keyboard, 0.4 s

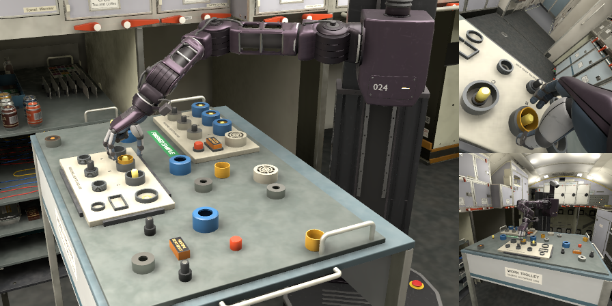R -250 568 1266, -2 100 1, -96 -1 -28, 48, tips 12 7 105, 20 67 106, 5 67 106, -8 35 48, -18 35 44. Base. Camera 1438, 0 41 91, 100 0 0

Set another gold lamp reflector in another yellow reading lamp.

> d73 r17 s19 q11 z15 index 0 3 0 middle 0 3 0 ring 0 -1 3 little 1 -1 3
